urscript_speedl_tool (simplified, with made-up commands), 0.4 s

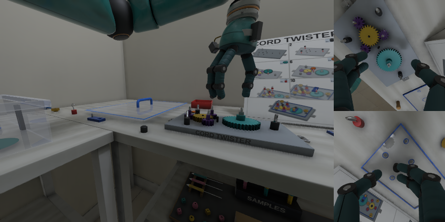R 489 54 125, 1 100 0, -94 1 -34, 28, tips 0 -23 146, 12 22 147, -12 22 147. L 159 13 292, -1 100 0, 92 1 40, 82, tips 0 51 145, 12 -48 147, -12 -49 147. Base. Head 28 12. Camera 104, 0 21 98, 100 0 0

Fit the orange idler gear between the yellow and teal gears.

right: speedl(in_tool([0.000, 0.000, 0.000, 0.00, 0.00, 0.00]), a=5)
right: rq_move(200)
right: set_thumb([0.000, 0.000, 0.000])
right: set_index([0.000, 0.000, 0.000])
right: set_middle([0.000, 0.000, 0.000])
left: speedl(in_tool([0.188, 0.001, -0.032, -0.01, -0.01, 0.84]), a=5)
left: rq_move(88)
left: set_thumb([0.000, 0.000, 0.000])
left: set_index([0.000, 0.000, 0.000])
left: set_middle([0.000, 0.000, 0.000])
set_base([0.000, 0.000, 0.000])
set_head([0.00, 0.00])
